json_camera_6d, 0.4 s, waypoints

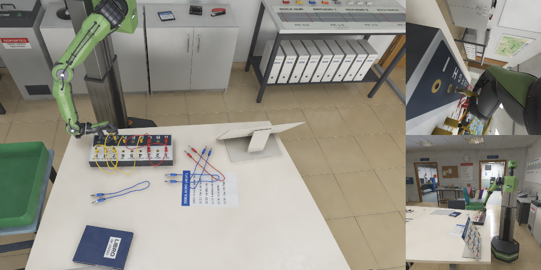R -469 15 1561, 77 63 12, 48 -69 54, 2, tips 18 34 106, 18 57 108, 6 45 63, -10 43 56. Base. Camera 1358, 8 -63 -77
{"arm": {"position": [-0.469, 0.015, 1.561], "rotation": [-0.423, 0.358, 0.833, 0.482, -0.689, 0.541], "gripper": 0.002, "thumb": [0.018, 0.034, 0.106], "index": [0.018, 0.057, 0.108], "middle": [0.006, 0.045, 0.063], "ring": [-0.010, 0.043, 0.056]}, "base": [0.000, 0.000, 0.000]}

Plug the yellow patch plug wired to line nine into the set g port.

{"arm": {"position": [-0.469, 0.017, 1.563], "rotation": [-0.420, 0.354, 0.836, 0.492, -0.685, 0.538], "gripper": 0.000, "thumb": [0.019, 0.044, 0.101], "index": [0.020, 0.048, 0.103], "middle": [0.006, 0.045, 0.063], "ring": [-0.010, 0.043, 0.056]}, "base": [0.000, 0.000, 0.000]}
